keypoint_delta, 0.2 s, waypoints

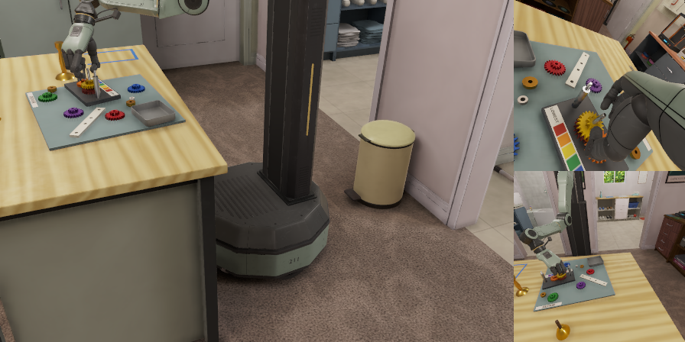R -541 598 1554, 7 100 -2, -29 0 -96, 22, tips 22 27 129, 23 85 130, 8 52 89, -14 49 80. Base. Camera 1418, 1 52 85, 100 -2 0

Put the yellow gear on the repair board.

R500522500t500500500i500500500m500500500r500500500 B500500500
